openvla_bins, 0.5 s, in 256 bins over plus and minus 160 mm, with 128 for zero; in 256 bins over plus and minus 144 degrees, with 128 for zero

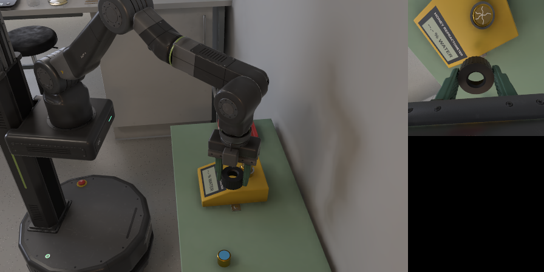R 69 99 983, 1 77 64, 95 19 -23, 53. Camera 1648, 0 -77 -63

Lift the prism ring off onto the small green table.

102 197 125 128 153 148 98
